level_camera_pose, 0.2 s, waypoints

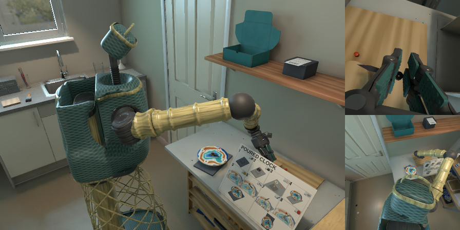R 532 931 1109, 41 70 -58, -83 2 -56, 14. Base. Camera 1060, -2 49 87, 100 4 0
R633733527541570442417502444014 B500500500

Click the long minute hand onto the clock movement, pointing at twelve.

R623726533542570442418502443009
